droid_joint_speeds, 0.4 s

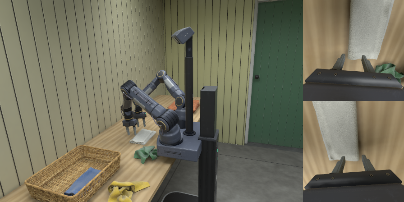R joints 25 50 29 98 -53 57 -54, 459 -224 869, -13 0 -99, 99 0 -13, 52. L joints -21 64 9 83 -28 53 -42, 459 -41 870, -13 0 -99, -99 1 13, 52. Torso joints 569. Base. Camera -357 1399 1612, 38 -88 -28, -92 -39 -5

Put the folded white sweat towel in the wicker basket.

[-0.01, 0.04, -0.01, -0.06, 0.00, 0.02, -0.03, 0.53, 0.02, 0.05, 0.01, -0.08, 0.01, 0.05, -0.04, 0.53, 0.000, 0.000, 0.000, 0.000]
